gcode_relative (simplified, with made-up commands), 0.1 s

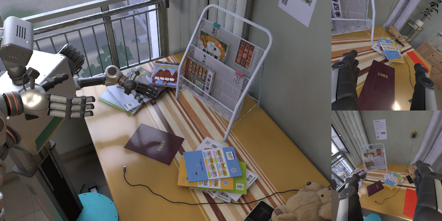R 418 -144 857, 50 80 -33, 85 -53 -3, 126, tips 0 -75 145, 23 74 147, 0 74 147, -23 74 147. L 333 451 255, 92 -17 -34, -2 -92 40, 126, tips 0 76 145, 23 -74 147, 0 -74 147, -23 -74 147. Base. Camera 896 -650 1444, -27 64 -72, 94 35 -4

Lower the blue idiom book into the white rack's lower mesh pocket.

M100 (base) -8.2 8.5 -1.5
